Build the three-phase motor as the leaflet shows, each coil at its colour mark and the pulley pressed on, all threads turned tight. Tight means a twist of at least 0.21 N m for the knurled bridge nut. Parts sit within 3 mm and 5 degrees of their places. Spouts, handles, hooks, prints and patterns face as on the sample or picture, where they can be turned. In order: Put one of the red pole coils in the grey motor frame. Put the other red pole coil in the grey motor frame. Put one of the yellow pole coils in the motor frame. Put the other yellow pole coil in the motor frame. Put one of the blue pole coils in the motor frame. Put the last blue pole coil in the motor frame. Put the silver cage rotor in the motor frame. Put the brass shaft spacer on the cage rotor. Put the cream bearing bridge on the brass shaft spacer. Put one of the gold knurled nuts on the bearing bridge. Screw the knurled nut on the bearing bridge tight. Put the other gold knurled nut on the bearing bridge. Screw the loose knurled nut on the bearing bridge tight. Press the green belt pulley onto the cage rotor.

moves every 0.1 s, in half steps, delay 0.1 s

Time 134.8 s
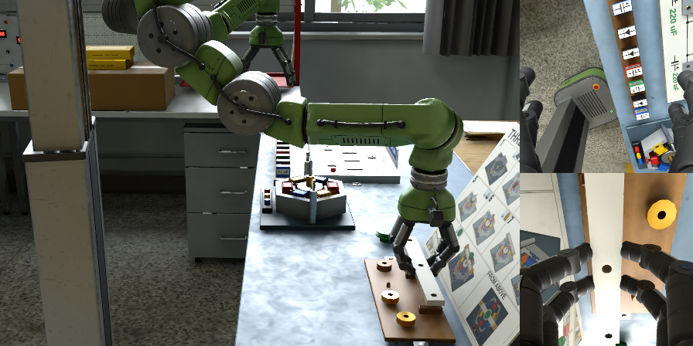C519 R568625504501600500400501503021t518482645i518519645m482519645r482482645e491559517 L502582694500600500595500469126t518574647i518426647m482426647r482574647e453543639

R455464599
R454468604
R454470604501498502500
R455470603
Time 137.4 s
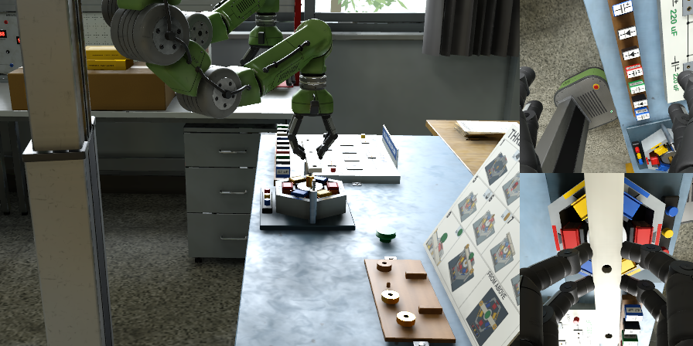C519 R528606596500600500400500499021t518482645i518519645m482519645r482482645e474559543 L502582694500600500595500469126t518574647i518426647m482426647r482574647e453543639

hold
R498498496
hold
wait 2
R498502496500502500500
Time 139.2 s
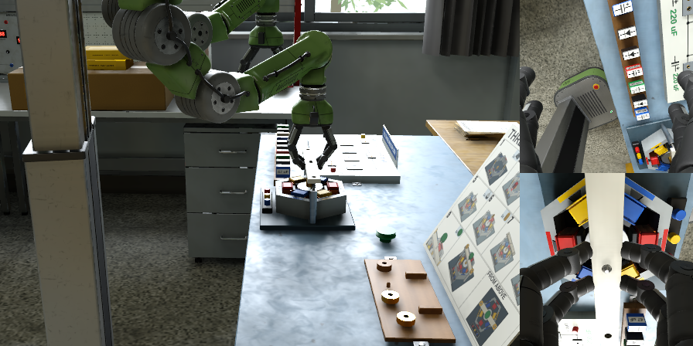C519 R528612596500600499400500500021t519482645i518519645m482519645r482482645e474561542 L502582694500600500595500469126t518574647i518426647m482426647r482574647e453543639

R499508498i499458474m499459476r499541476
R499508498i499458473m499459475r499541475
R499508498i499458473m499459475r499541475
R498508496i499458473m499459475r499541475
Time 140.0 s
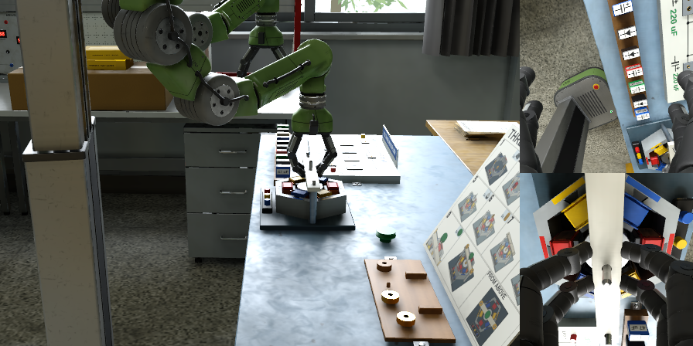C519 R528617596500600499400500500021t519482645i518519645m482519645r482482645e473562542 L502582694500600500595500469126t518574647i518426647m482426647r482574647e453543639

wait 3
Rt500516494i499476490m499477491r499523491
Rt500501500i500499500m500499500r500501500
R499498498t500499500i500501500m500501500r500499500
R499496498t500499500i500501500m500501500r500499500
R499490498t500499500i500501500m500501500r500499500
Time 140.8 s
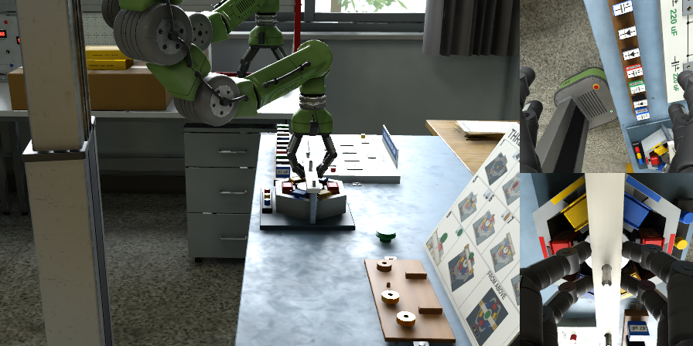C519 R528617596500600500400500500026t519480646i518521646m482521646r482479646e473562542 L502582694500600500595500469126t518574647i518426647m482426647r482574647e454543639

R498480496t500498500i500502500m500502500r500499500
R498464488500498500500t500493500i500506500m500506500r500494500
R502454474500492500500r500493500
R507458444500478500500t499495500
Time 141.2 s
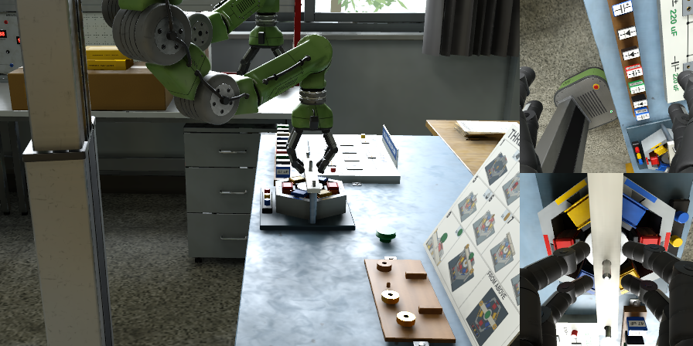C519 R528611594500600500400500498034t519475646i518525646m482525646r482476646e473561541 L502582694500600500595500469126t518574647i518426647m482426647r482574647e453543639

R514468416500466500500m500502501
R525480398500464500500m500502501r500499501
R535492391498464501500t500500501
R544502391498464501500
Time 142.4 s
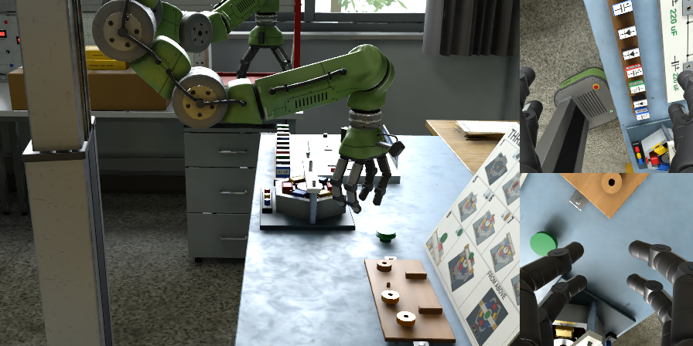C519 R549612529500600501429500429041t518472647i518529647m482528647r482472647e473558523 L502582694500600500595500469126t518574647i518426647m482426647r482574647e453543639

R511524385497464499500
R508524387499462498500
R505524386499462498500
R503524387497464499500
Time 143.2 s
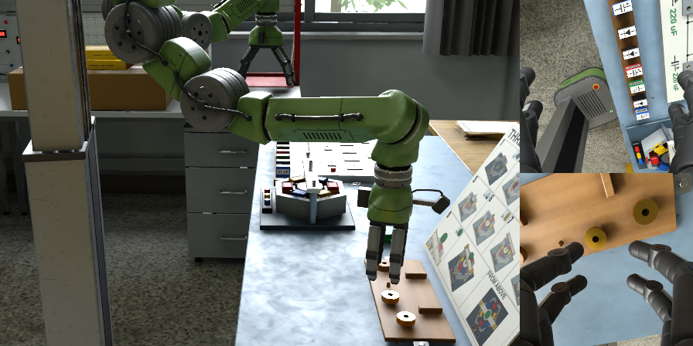C519 R552623482500600501475501403041t518472647i518529647m482529647r482472647e482556511 L502582694500600500595500469126t518574647i518426647m482426647r482574647e453543639

R501508454498486501500
R500504470498490501500
R498502483499494498500
R497500490499496498500
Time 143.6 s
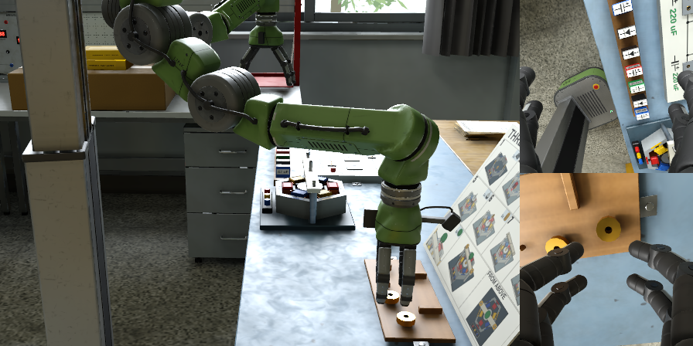C519 R553624472500600501485500401041t518472647i518529647m482529647r482472647e484555507 L502582694500600500595500469126t518574647i518426647m482426647r482574647e453543639

hold
hold
hold
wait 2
R499498503
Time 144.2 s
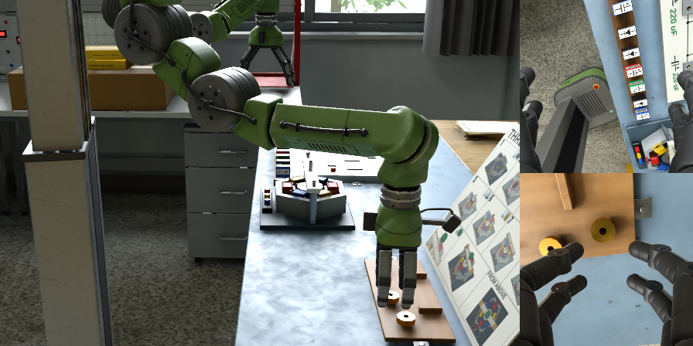C519 R552625472500600500487500401041t518472647i518529647m482529647r482472647e484555507 L502582694500600500595500469126t518574647i518426647m482426647r482574647e454543639

hold
hold
hold
R503516501t500501500i500498500m500498500r500501500e506518499
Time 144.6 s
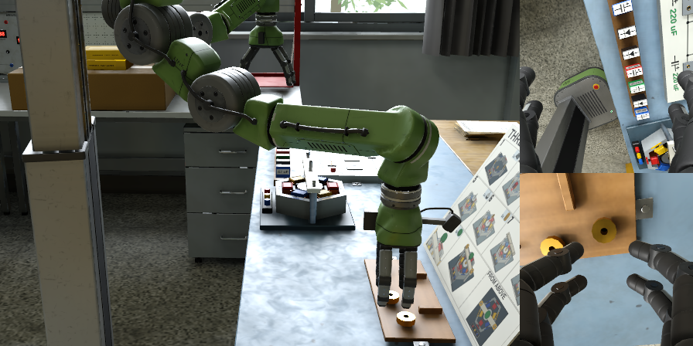C519 R553624472500600500487500401041t518472647i518529647m482529647r482472647e484555507 L502582694500600500595500469126t518574647i518426647m482426647r482574647e453543639

R505534502e510518497
R505542502m500499500
R505538502
R501534502
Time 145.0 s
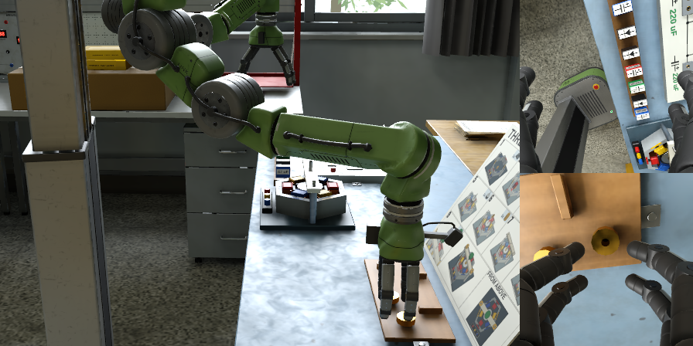C519 R554633472500600500487500401038t518473647i518527647m482527647r482472647e486558507 L502582694500600500595500469126t518574647i518426647m482426647r482574647e454543639

R500520500
R497508499
hold
hold
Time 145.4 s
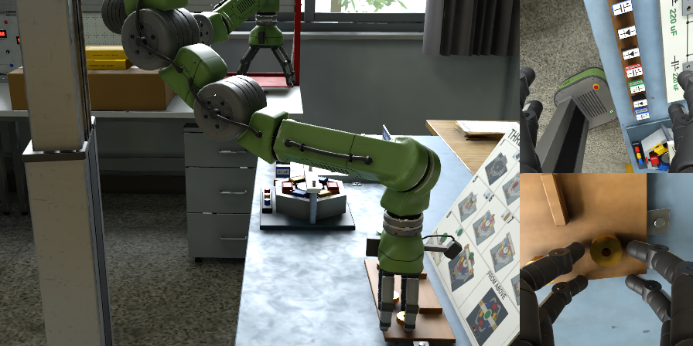C519 R554636472500600500487500401038t518473647i518527647m482527647r482472647e486559507 L502582694500600500595500469126t518574647i518426647m482426647r482574647e454543639

hold
Rt500506500i500493500m500494500r500506500
Rt500512500i500488500m500488500r500512500
Rt500504499i500494499m500495499r500505499
Rt500508497i500488496m500488496r500512496
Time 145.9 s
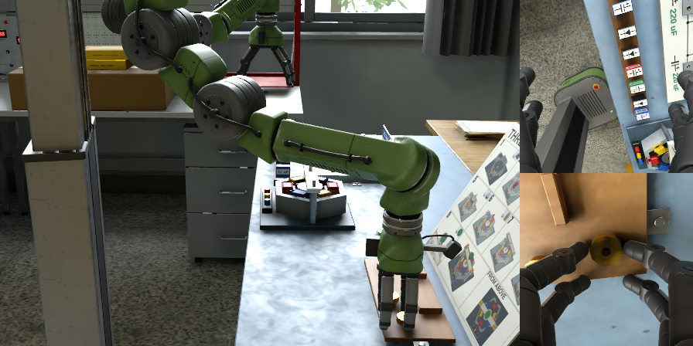C519 R554636472500600500487500401026t518479647i518522648m482520647r482480647e486559507 L502582694500600500595500469126t518574647i518426647m482426647r482574647e454543639

Rt500513494i500479491m500483492r500517492
Rt500517494i500477490m500481492r500519492
Rt500516494m500488495
Rt500517494i500477491m500492498
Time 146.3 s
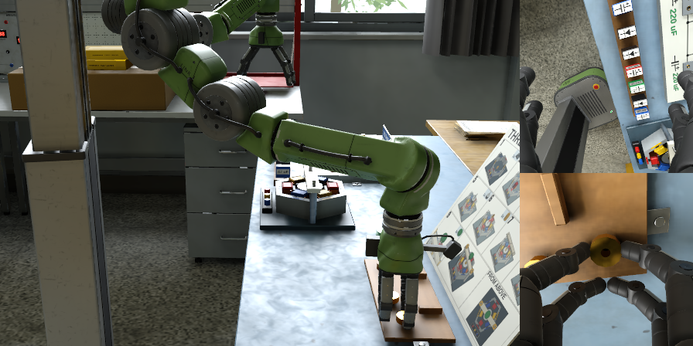C519 R554636472500600500487500401024t518480646i518520646m482506641r482494641e486559507 L502582694500600500595500469126t518574647i518426647m482426647r482574647e454543639

hold
Rm500492497r500508497
hold
R497488504
R498470510
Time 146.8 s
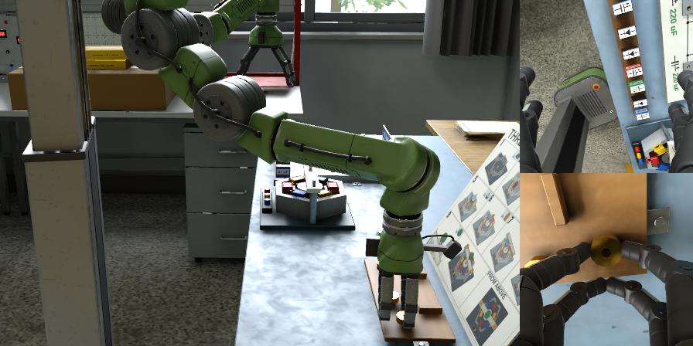C519 R554636472500600500487500401024t519480646i518520646m482505642r482494642e486559507 L502582694500600500595500469126t518574647i518426647m482426647r482574647e454543639

R502456533500496500500
R502452567498490501500
R504454596500480500500
R505460611501470502500
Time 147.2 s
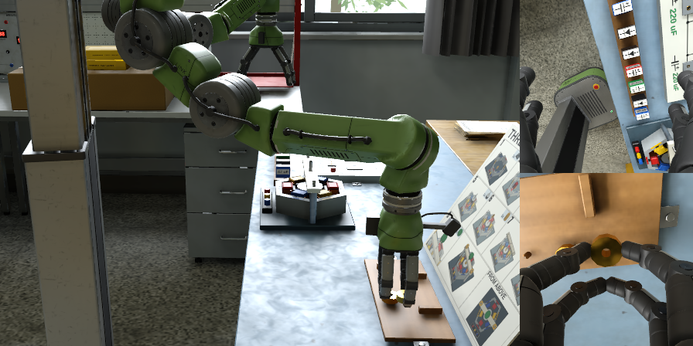C519 R555627483500600499492499400024t519480646i518520646m482505642r482494642e482558513 L502582694500600500595500469126t518574647i518426647m482426647r482574647e454543639

R505464615501462502500
R506466617501456502500
R504468618503452501500
R501468617503448501500
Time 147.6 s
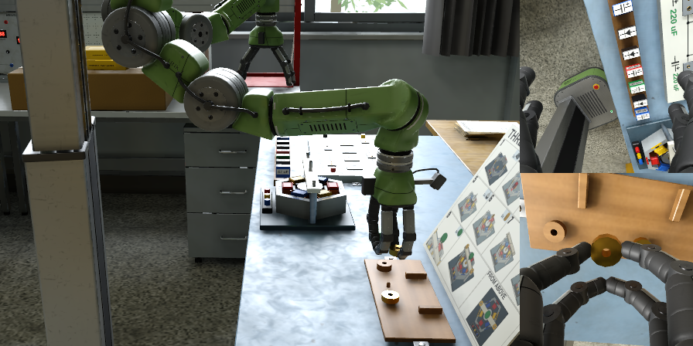C519 R556619508500600499522499402024t519480646i518520646m482505642r482494642e480557520 L502582694500600500595500469126t518574647i518426647m482426647r482574647e454543639

R496468616502446499500
R488468618502446499500
R477470614503448501500
R466470611503450501500
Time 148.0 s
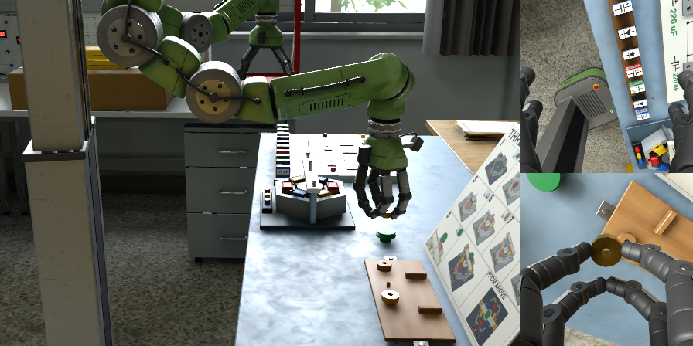C519 R555612534501600499558499419024t519480646i518520646m482505642r482494642e478555526 L502582694500600500595500469126t518574647i518426647m482426647r482574647e454543639

R447474605501454502500
R427480593501458502500
R418486576503464501500
R417490560503474501500
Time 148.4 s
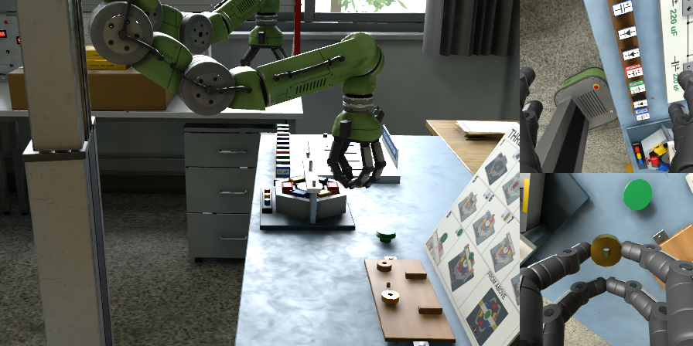C519 R542607556500600499582499442024t519480646i518520646m482505642r482494642e469554529 L502582694500600500595500469126t518574647i518426647m482426647r482574647e454543639

R425496547501484502500
R439502535
R460506523
R479512511
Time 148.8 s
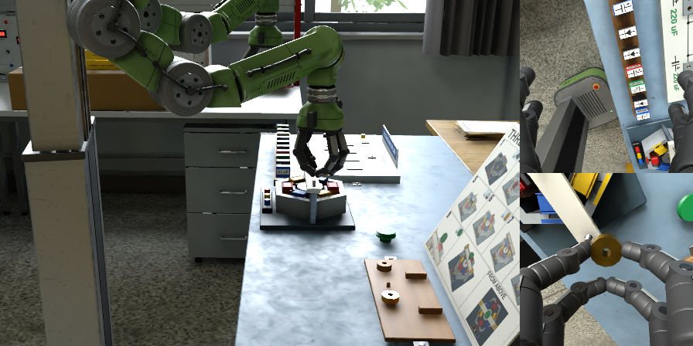C519 R528606565500600499587499451024t519480646i518520646m482505642r482494642e461554527 L502582694500600500595500469126t518574647i518426647m482426647r482574647e454543639

R490510503
R496504500503500501500
hold
hold
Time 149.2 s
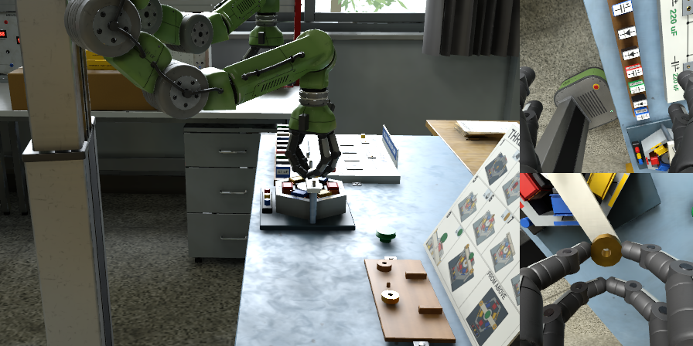C519 R526608567500600500587500451024t519480646i518520646m482505642r482494642e461555527 L502582694500600500595500469126t518574647i518426647m482426647r482574647e454543639

hold
hold
hold
R500500496
hold
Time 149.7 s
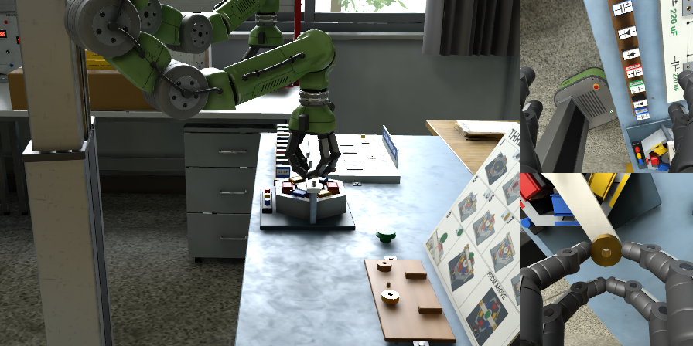C519 R526608566500600500587501451024t519480646i518520646m482505642r482494642e461555527 L502582694500600500595500469126t518574647i518426647m482426647r482574647e454543639

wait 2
R497500499
R495504498
R495508498
R497508499
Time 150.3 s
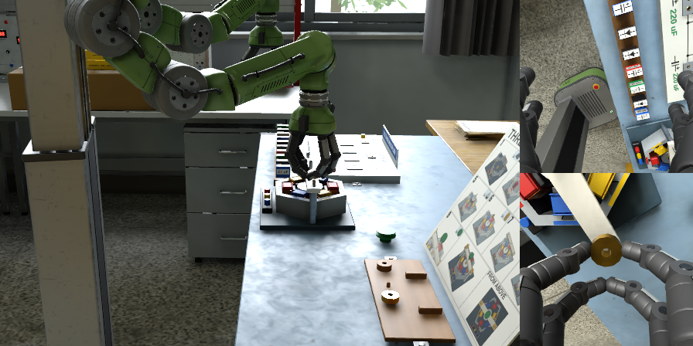C519 R526609566500600500587501451024t519480646i518520646m482505642r482494642e460555526 L502582694500600500595500469126t518574647i518426647m482426647r482574647e454543639

R497508499
R497508499
R499508498
R499506498
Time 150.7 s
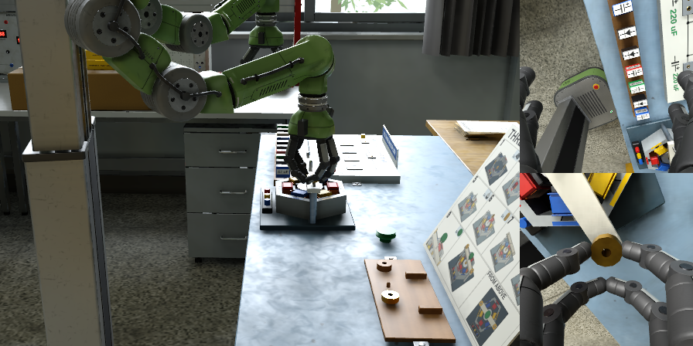C519 R526611566500600500587501451023t519480646i518520646m482505642r482494642e460556526 L502582694500600500595500469126t518574647i518426647m482426647r482574647e454543639

R499504498
hold
hold
R496500500499516498500
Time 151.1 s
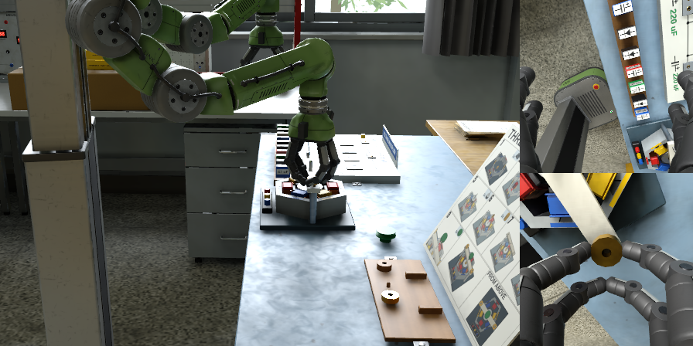C519 R526612566500600500587501451023t519481646i518520646m482505642r482494642e460556526 L502582694500600500595500469126t518574647i518426647m482426647r482574647e454543639

R494500501499534498500
R490498503500556500500
R489498506500576500500
R490498510500594500500
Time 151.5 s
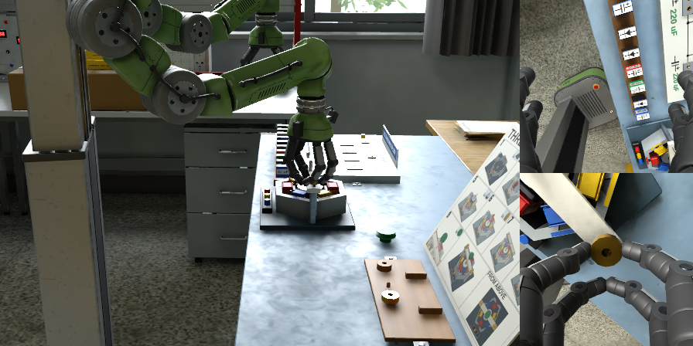C519 R525612567500600500567500426024t519481646i518520647m482505642r482494642e460558526 L502582694500600500595500469126t518574647i518426647m482426647r482574647e454543639

R491498514500608500500
R494498514500616500500
R499498514500618500500
R503496514500618500500
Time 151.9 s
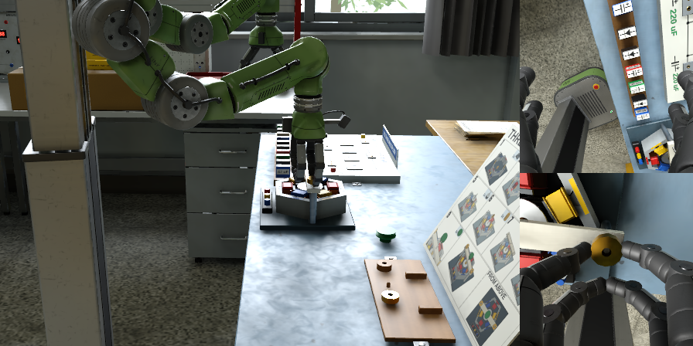C519 R523612570500600499491499400024t519480646i518520647m482505642r482494642e461561528 L502582694500600500595500469126t518574647i518426647m482426647r482574647e454543639

R505496513502618499500
R508498511502616499500
R511498508500616500500
R514496506500618500500
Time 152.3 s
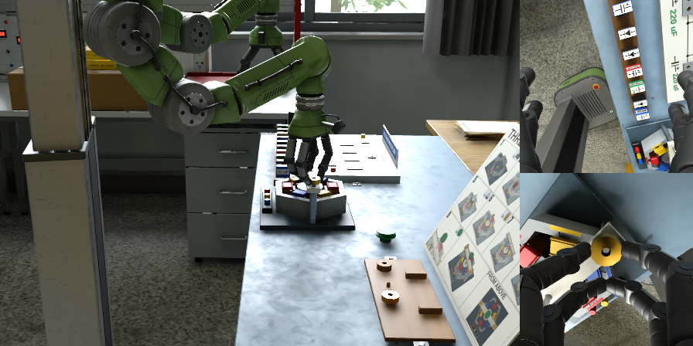C519 R525612574500600500418500443024t519480646i518520647m482505642r482494642e464564530 L502582694500600500595500469126t518574647i518426647m482426647r482574647e454543639

R515498503499618498500
R515498499499618498500
R515496494500618500500
R513498491500616500500
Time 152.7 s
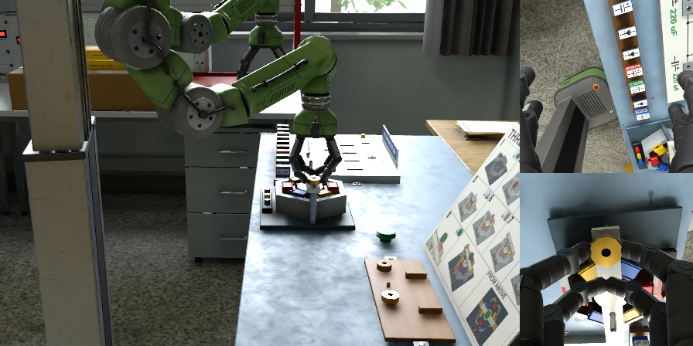C519 R529612574500600500404500528024t519480647i518520647m482505642r482494642e467566532 L502582694500600500595500469126t518574647i518426647m482426647r482574647e454543639

R512498489500616500500
R510496485500616500500
R507498483500616500500
R503498480500618500500
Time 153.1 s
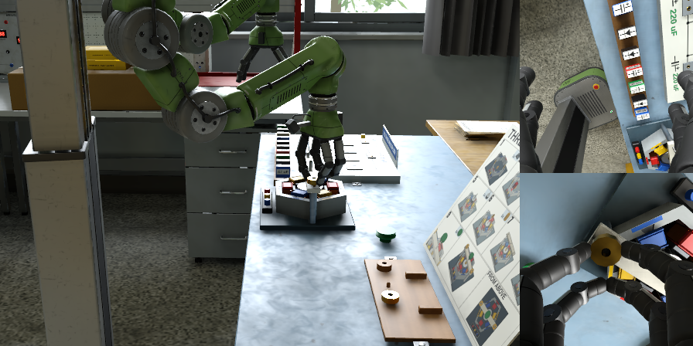C519 R532612572500600500461500592024t518480647i518520647m482505642r482494642e469568532 L502582694500600500595500469126t518574647i518426647m482426647r482574647e454543639

R499498480500618500500
R495498482500618500500
R492498481500616500500
R489498483500616500500
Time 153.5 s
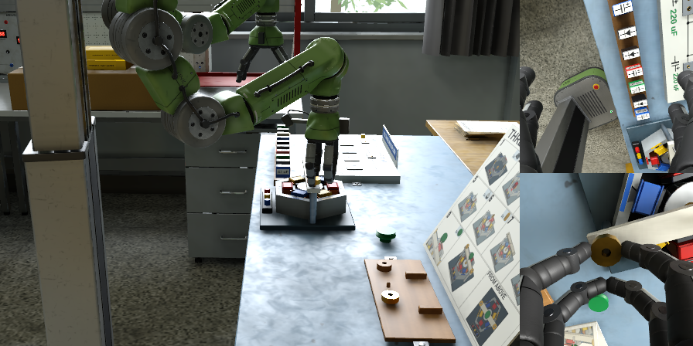C519 R532612568500600500547500589024t518480647i518520647m482505642r482494642e467570530 L502582694500600500595500469126t518574647i518426647m482426647r482574647e454543639

R486498487500616500500
R484498491500616500500
R483498493500612500500
R486498496500584500500
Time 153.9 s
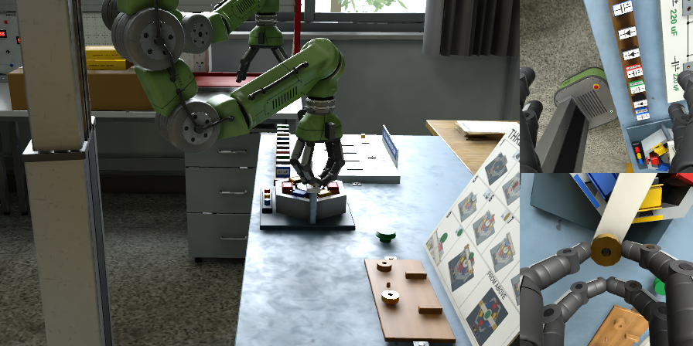C519 R529612566500600500598500521024t519480647i518520647m482505642r482494642e464572529 L502582694500600500595500469126t518574647i518426647m482426647r482574647e454543639

R491498496500550500500
R495498498500524500500
hold
hold
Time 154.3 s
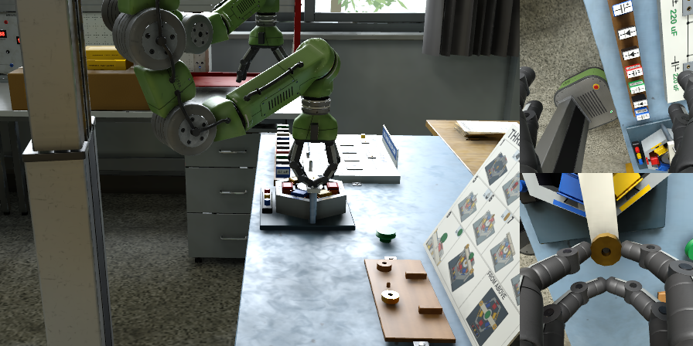C519 R527612566500600500599500487024t519480647i518520647m482505642r482494642e464572528 L502582694500600500595500469126t518574647i518426647m482426647r482574647e454543639

R498498496500498500500t500513495i500482493m500494497r500506497
R500498496500494500500t500504498i500494498m500498499r500502499
R501498497500488500500t500499500i500501500m500501500r500499500
R501498497500478500500t500499500i500501500m500501500r500499500
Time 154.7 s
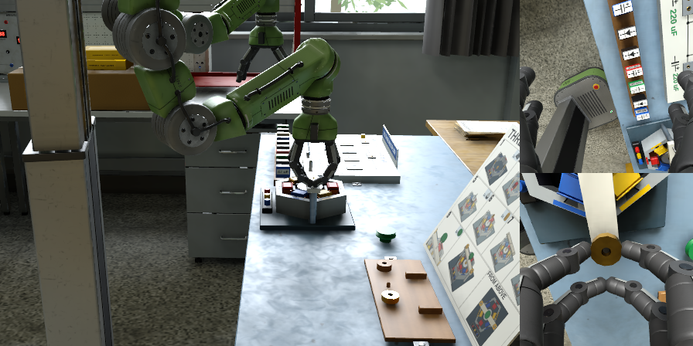C519 R527612566500600499600500490025t519479647i518520647m482506642r482493642e464572528 L502582694500600500595500469126t518574647i518426647m482426647r482574647e454543639

R505498497502456499500t500499500i500502500m500502500r500498500
R509498500500434500500t500498500i500502500m500502500r500498500
R511500503500410500500t500495500i500505500m500508501r500492501
R513500507500394500500i500503500m500513503r500488503
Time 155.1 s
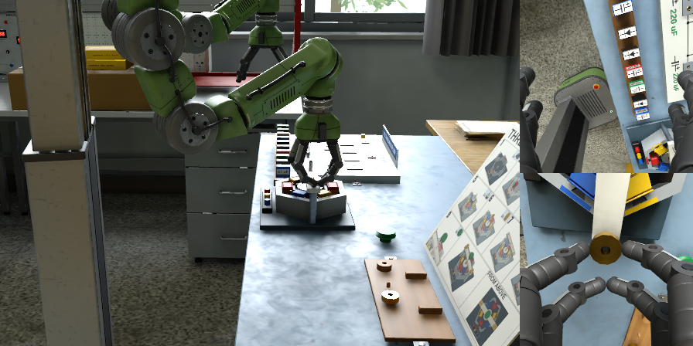C519 R529612566500600499596500529030t519477647i518523647m482508642r482491642e466571529 L502582694500600500595500469126t518574647i518426647m482426647r482574647e454543639

R511500508500388500500t500498500m500514504r500488504
R508498511500386500500m500510503r500491503
R508498514500384500500m500506502r500494502
R503498514500386500500
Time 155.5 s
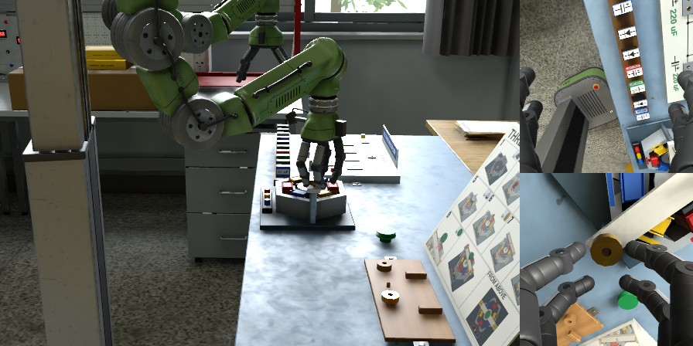C519 R532612568500600499541500591035t519474647i518525647m482522646r482478646e468569531 L502582694500600500595500469126t518574647i518426647m482426647r482574647e454543639

R499498514501386502500
R497500515500386500500m500501500
R492500515500386500500m500501500r500499500
R489498513500386500500m500501500
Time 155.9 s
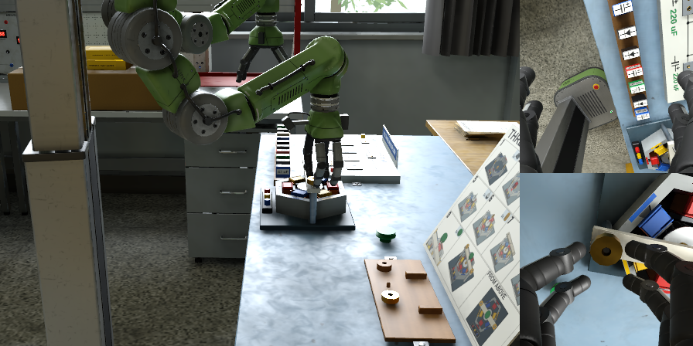C519 R532612572500600499457501590035t519474647i518525647m482524647r482475647e469568532 L502582694500600500595500469126t518574647i518426647m482426647r482574647e454543639

R485498510500386500500
R483498507500386500500
R483498502501388502500
R481500499501388502500
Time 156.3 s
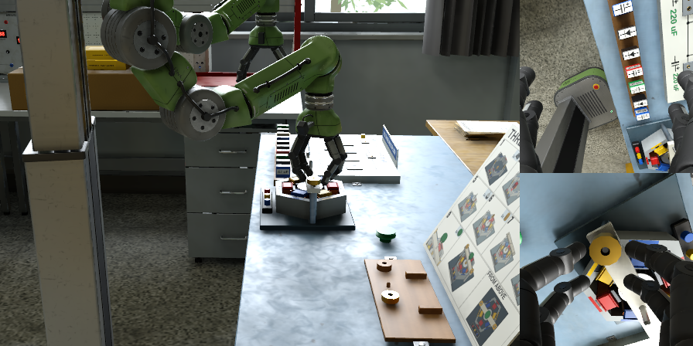C519 R529612574500600499404500526035t519474647i518525647m482525647r482475647e467566531 L502582694500600500595500469126t518574647i518426647m482426647r482574647e454543639

R482500496502386499500
R483498493502390499500
R486498494500410500500
R490500494500436500500
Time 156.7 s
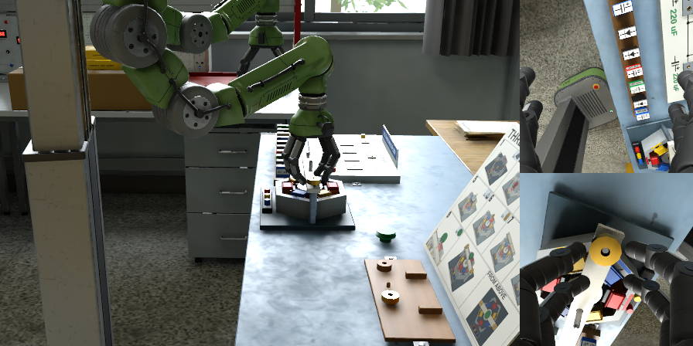C519 R525612574500600500415500447035t519474647i518525647m482525647r482475647e464564529 L502582694500600500595500469126t518574647i518426647m482426647r482574647e454543639

R494500494500466500500
hold
hold
hold
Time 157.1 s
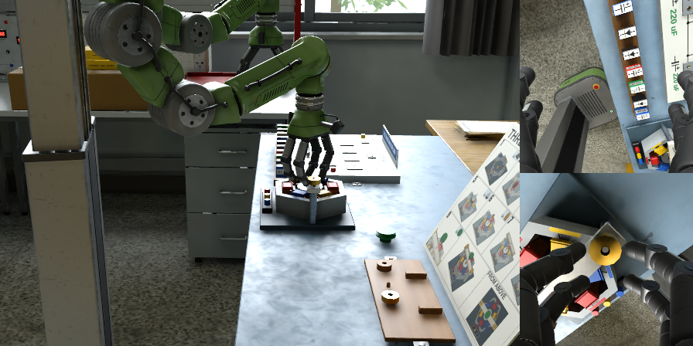C519 R525612573500600500429500430035t519474647i518525647m482525647r482475647e463563529 L502582694500600500595500469126t518574647i518426647m482426647r482574647e454543639

Rt500506500i500494500m500494500r500506500
R499498498t500511500m500490500r500510500
Rt500505500i500494500m500495500r500505500
Rt500500499i500494500m500495500r500505500
Rt500505498i500493498m500495498r500505498
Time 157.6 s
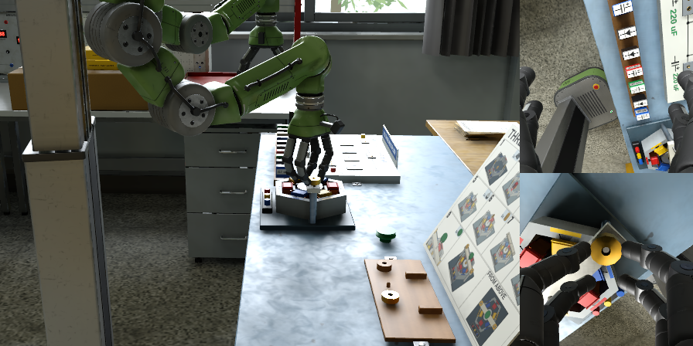C519 R525612573500600500429500430026t519479647i518521647m482518647r482482647e463563529 L502582694500600500595500469126t518574647i518426647m482426647r482574647e454543639

Rt500513496i500485494m500487495r500513495
Rt500517494i500480491m500482492r500518492
Rm500486494r500514494
R499498498500502500500t500517494i500478491m500491496r500509496
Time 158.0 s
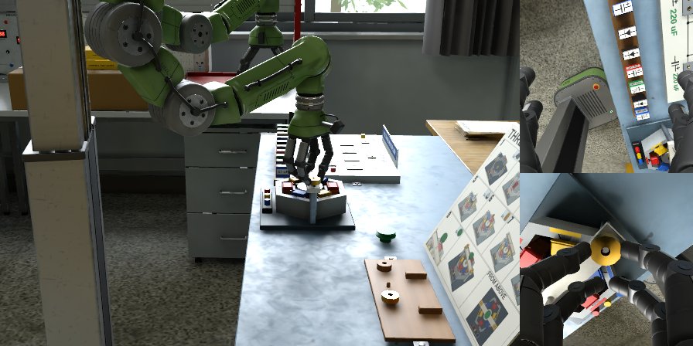C519 R525612573500600500429500430023t519480647i518519647m482506642r482494642e463563529 L502582694500600500595500469126t518574647i518426647m482426647r482574647e454543639

R499498498500508500500t500517493i500477490m500491496r500509496
R500498500500512500500
R500498500500512500500
R500498500500512500500
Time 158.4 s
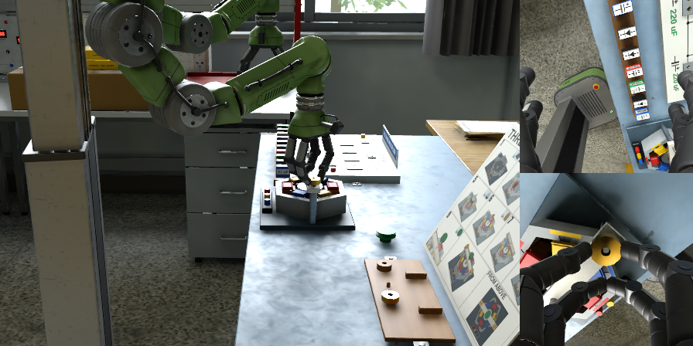C519 R525612573500600500425500434022t519481646i518519647m482506642r482494642e464564529 L502582694500600500595500469126t518574647i518426647m482426647r482574647e454543639

R500498500500514500500
R503498501500530500500
R505498502500556500500
R510498502499582498500
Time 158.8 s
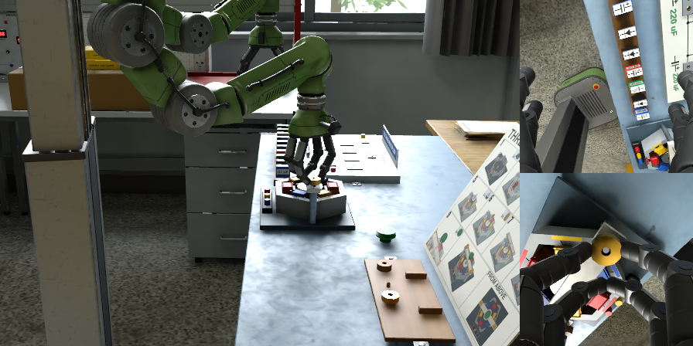C519 R526612574499600500414499450022t519481646i518519647m482506642r482494642e465564530 L502582694500600500595500469126t518574647i518426647m482426647r482574647e454543639

R514498501499602498500
R515498499502612499500
R515498494502614499500
R514498492500614500500
